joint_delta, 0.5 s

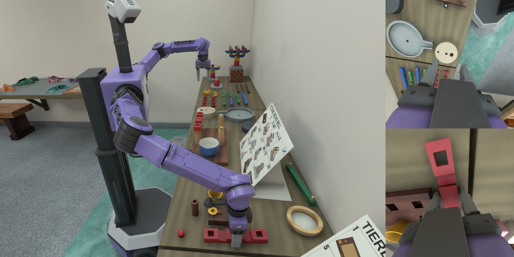R joints 126 82 25 71 -54 -74 14, 421 -649 797, 0 0 -100, -19 -98 0, 51. L joints 130 55 66 101 -29 -116 -24, 500 263 1082, 0 0 -100, -97 25 0, 54. Torso joints 725. Base. Camera 247 -1053 1434, 11 87 -47, 99 -15 -4

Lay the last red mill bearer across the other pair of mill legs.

R508504500502498492506476 L500500500500500500500500 B500500500
